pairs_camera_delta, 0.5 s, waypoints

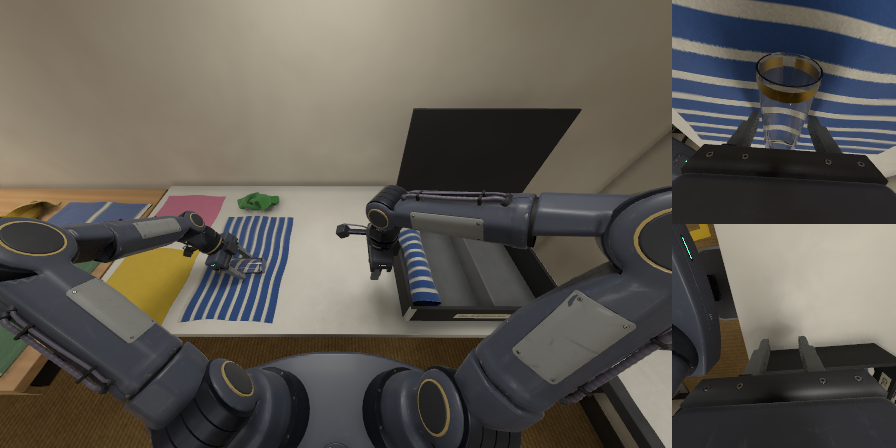R 100 116 598, 0 66 75, 0 -75 66, 41. L -310 140 757, 42 60 68, 0 -75 66, 70. Base. Head 0 49. Camera 687, 0 -66 -75

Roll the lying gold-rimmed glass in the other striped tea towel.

R: position x=+0 y=+0 z=+0 | L: position x=-33 y=-25 z=-46 rotation rx=+0.3 ry=-2.2 rz=+1.8 grip=-3 | base forward=+0 left=+0 turn_left=+0.0 | head pan=-0.2 tilt=+0.0
